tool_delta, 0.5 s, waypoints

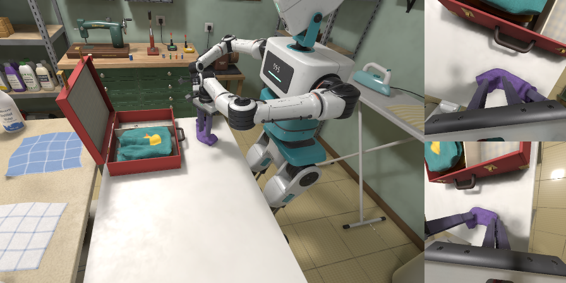R -18 642 968, 13 85 -51, -3 52 85, 4. L 8 633 852, 2 100 -2, -66 3 75, 40. Base. Camera 681, 4 63 78, 100 -7 0

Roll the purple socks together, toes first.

R500500500500500500496 L495474494495500497506
